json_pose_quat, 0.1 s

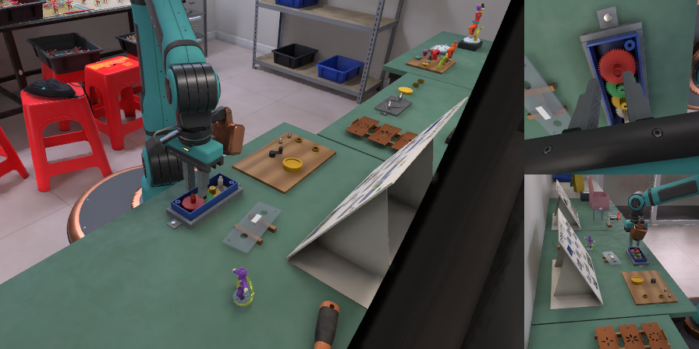R 349 -331 70, 0 0 -100, -95 30 0, 26. Camera 668 -917 570, -24 79 -57, 94 33 6
{"arm": {"position": [0.349, -0.331, 0.070], "rotation": [0.002, 0.591, -0.807, 0.000], "gripper": 0.026}}

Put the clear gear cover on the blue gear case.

{"arm": {"position": [0.402, -0.327, 0.084], "rotation": [-0.002, 0.615, -0.788, 0.000]}}
